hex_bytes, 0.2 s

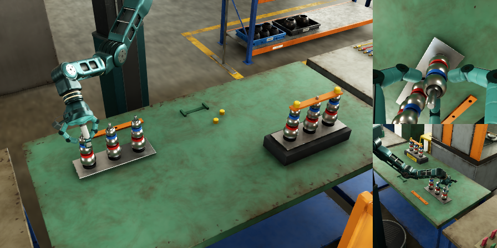R -350 868 1005, 7 99 -12, -48 14 86, 45, tips 0 -31 136, 27 15 136, -27 15 136. Base. Camera 1806, 0 62 79, 100 0 0

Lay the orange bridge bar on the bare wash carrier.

8037D86F2800800800B0C8007F07FF8008008007F3809801800800800
